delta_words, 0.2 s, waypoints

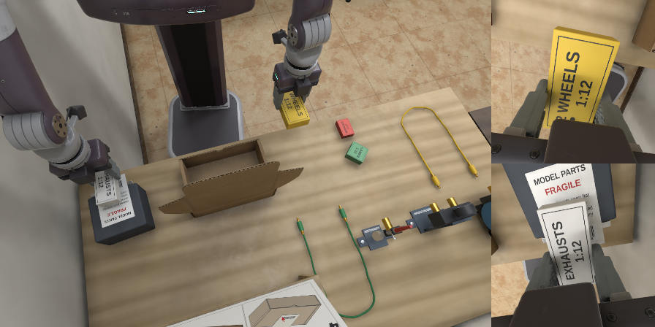R -315 602 206, 0 100 0, -96 0 -29, 44. L 123 602 415, 0 100 0, -96 0 -28, 57. Base. Camera 729, 1 93 37, 100 -2 0

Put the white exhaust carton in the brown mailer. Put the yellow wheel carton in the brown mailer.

R up 1 away 1 close 10 L left 8 near 8 close 10
